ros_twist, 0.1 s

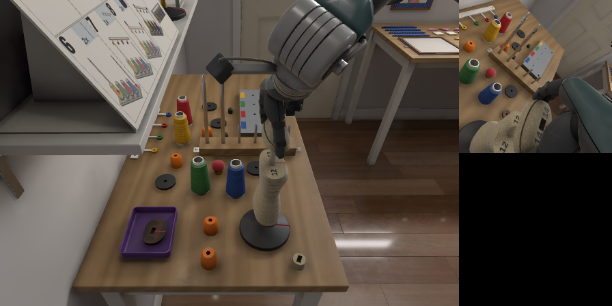R 469 -296 285, -7 -3 -100, 25 -97 1, 86, tips 15 -3 125, 24 96 126, 6 99 126, -10 42 57, -22 41 52. Base. Camera 475 139 591, 13 -76 -63, -99 -16 -1

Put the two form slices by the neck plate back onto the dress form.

twist: {linear: {x: -0.001, y: 0.003, z: -0.018}, angular: {x: 0.00, y: 0.00, z: 0.00}}
gripper: {position: 0.071}
thumb: {thumb_x: 0.000, thumb_y: 0.000, thumb_z: 0.000}
index: {index_x: 0.000, index_y: 0.000, index_z: 0.000}
middle: {middle_x: 0.000, middle_y: 0.000, middle_z: 0.000}
ring: {ring_x: 0.000, ring_y: 0.000, ring_z: 0.000}
little: {little_x: 0.000, little_y: 0.000, little_z: 0.000}
cmd_vel: {linear: {x: 0.000, y: 0.000}, angular: {z: 0.00}}
